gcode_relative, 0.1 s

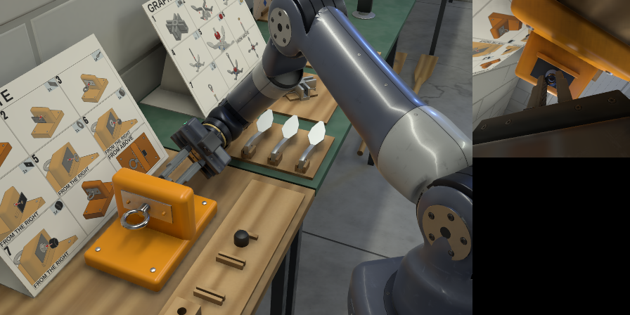R 405 -362 76, 68 72 -15, -58 40 -70, 18. Base. Camera 410 379 666, -14 -79 -59, -98 17 -1

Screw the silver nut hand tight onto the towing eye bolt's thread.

G91 G1 X1.7 Y2.8 Z0.2 A0.0 B0.0 C0.0 S0.0
